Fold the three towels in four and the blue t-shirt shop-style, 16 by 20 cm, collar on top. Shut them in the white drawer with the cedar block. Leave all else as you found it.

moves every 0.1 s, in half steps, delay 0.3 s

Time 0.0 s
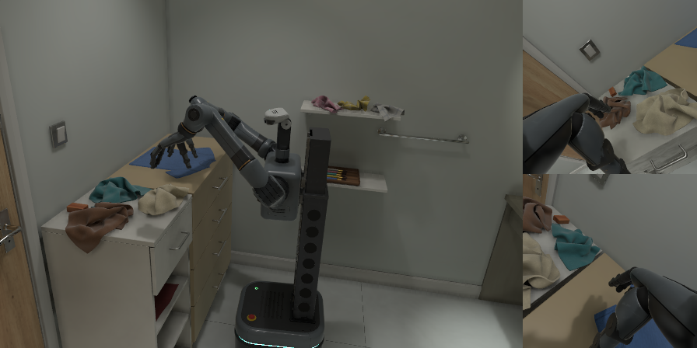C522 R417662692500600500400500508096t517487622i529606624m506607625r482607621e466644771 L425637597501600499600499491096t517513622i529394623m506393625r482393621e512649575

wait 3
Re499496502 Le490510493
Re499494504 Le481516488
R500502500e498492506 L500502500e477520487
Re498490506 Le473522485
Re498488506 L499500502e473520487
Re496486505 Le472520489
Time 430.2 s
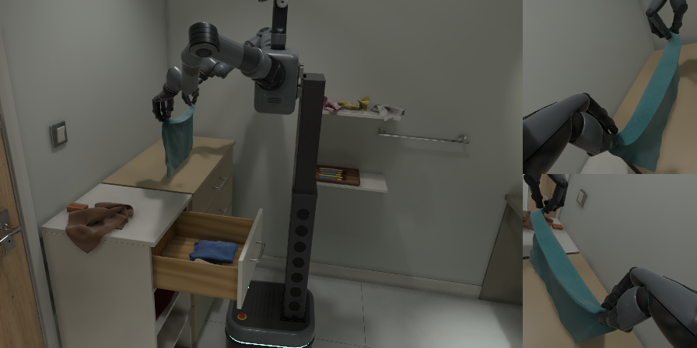C522 R415618762499600500403499474002t516532625i524549625m506551626r487547621e508540820 L401618684500600500579500438000t516463624i524446625m506446625r487453621e454528595

hold
hold
hold
hold
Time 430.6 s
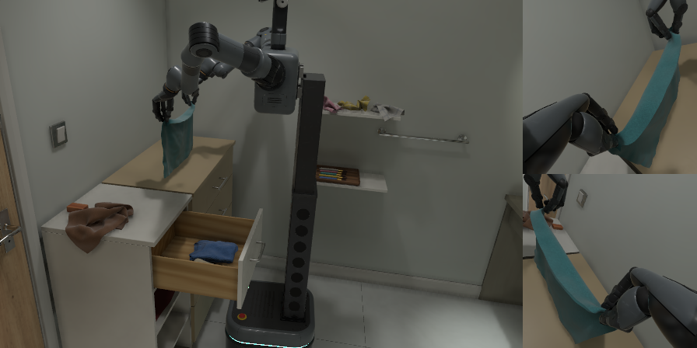C522 R415618762499600500403499474002t516532625i524549625m506551626r487547621e508540820 L401618684500600500579500438000t516463624i524446625m506446625r487453621e454528595

hold
hold
hold
hold
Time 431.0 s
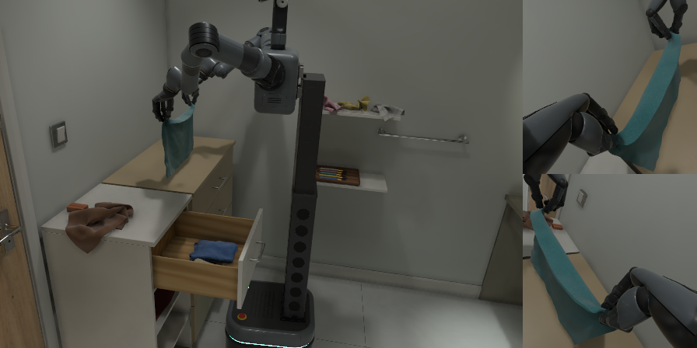C522 R415618762499600500404499474002t516532625i524549625m506551626r487547621e508540820 L401618684500600500579500438000t516463624i524446625m506446625r487453621e454528595

hold
hold
hold
hold
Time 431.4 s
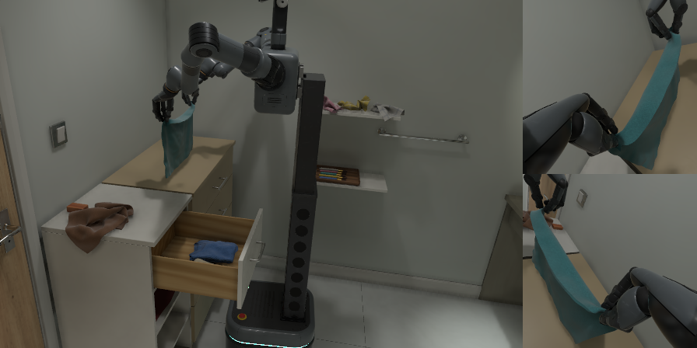C522 R415618762499600500403499474002t516532625i524549625m506551626r487547621e508540820 L401618684500600500579500438000t516463624i524446625m506446625r487453621e454528595

hold
hold
hold
hold
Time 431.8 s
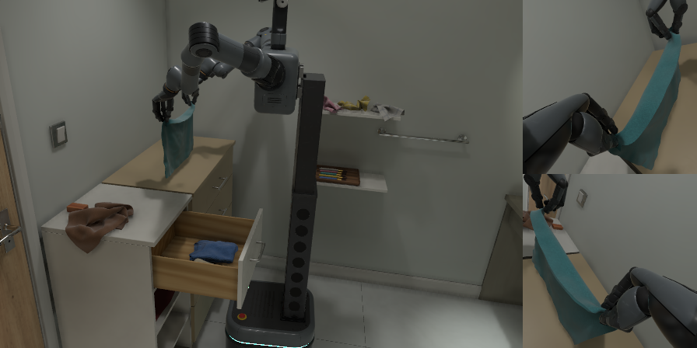C522 R415618762499600500403499474002t516532625i524549625m506551626r487547621e508540820 L401618684500600500579500438000t516463624i524446625m506446625r487453621e454528595

hold
R498510501 L498510499
R495522503501500498500 L496522501500498500500
R491532503 L489532501
R482538503 L480538502
R471538506 L471540506e476522516
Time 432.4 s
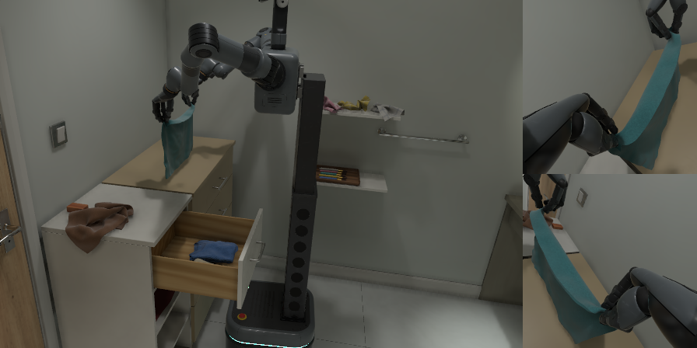C522 R415620763499600500404499474002t516532625i524549625m506551626r487547621e508540820 L401620684500600500579500438000t516463624i524446625m506446625r487453621e454529595

R462538507 L462538507502500501500e475522521
R460538509 L460536509e475524521
R460536507 L460536509e477524520
R460534507e459516491 L458534506
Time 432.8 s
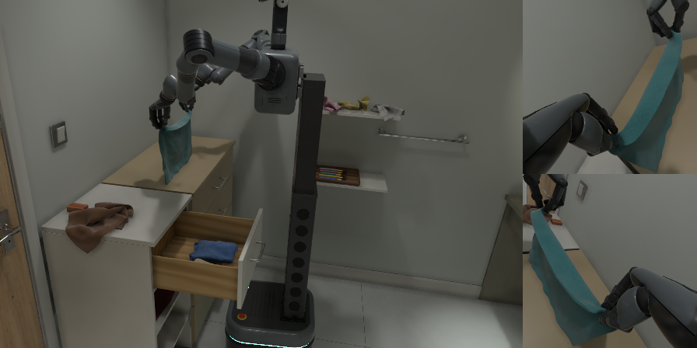C522 R410628763500600500403500474002t516532625i524549625m506551626r487547621e502543820 L396628684500600500579500439000t516463624i524446625m506446625r487453621e449534598

R460534509 L458534506
R458534508 L458534506
R460536509 L460536507
R458534508 L458534508
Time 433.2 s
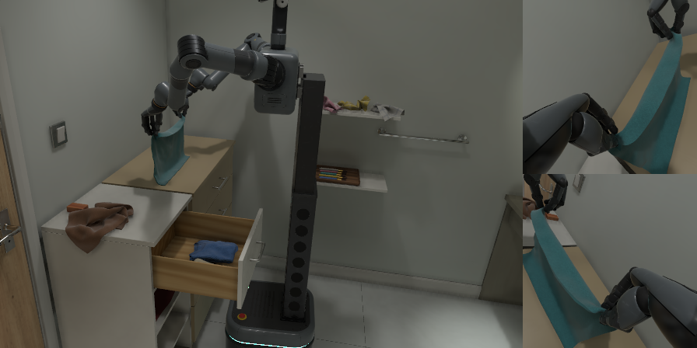C522 R402635765501600500404501474002t516532625i524549625m506551626r487547621e493548818 L388635686500600500579500439000t516463624i524446625m506446625r487453621e444539603

R458532508 L458532508
R458532508 L458532508
R458532508 L456532505
R458532508 L456532505
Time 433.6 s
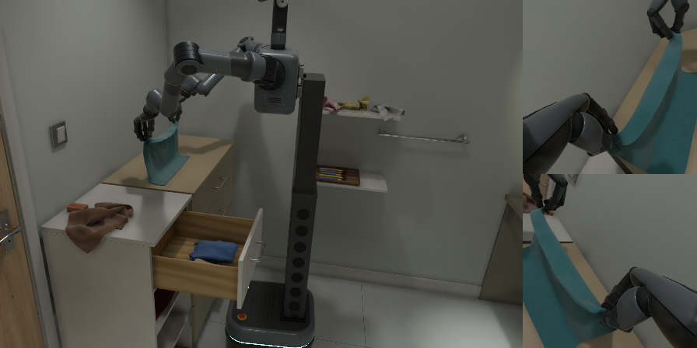C522 R393643767501600500404501474002t516532625i524549625m506551626r487547621e484552816 L379643687500600500579500439000t516463624i524446625m506446625r487453621e439545610

R458532508 L456530507
R455530509 L456530507
R455530509 L456530507
R453528509e458514468 L456530507
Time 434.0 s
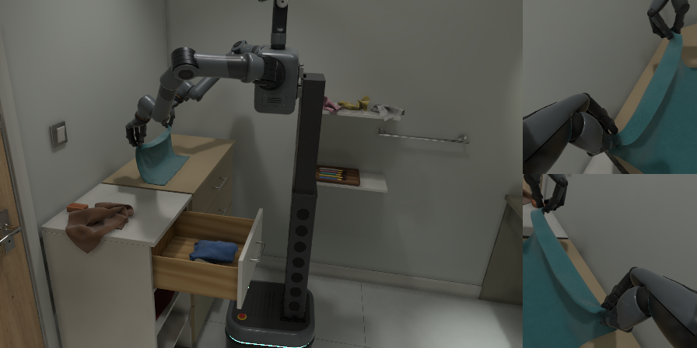C522 R382651768501600500404501474002t516532625i524549625m506551626r487547621e476558812 L368651689500600500579500439000t516463624i524446625m506446625r487453621e435550617

R455528509 L455528509
R458522508 L458524508
R465520506 L463520505
R474514504 L471512506
